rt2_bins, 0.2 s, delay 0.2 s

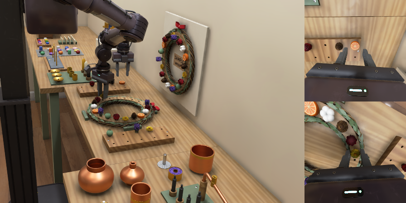R 279 113 53, 0 0 -100, -46 89 0, 30. L 436 305 87, 0 0 -100, 100 -8 0, 44. Base. Camera -73 -1307 664, 37 84 -40, 93 -37 7

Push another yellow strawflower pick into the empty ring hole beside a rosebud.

0 129 127 123 128 128 106 255 128 128 128 128 128 128 153 128 128 128
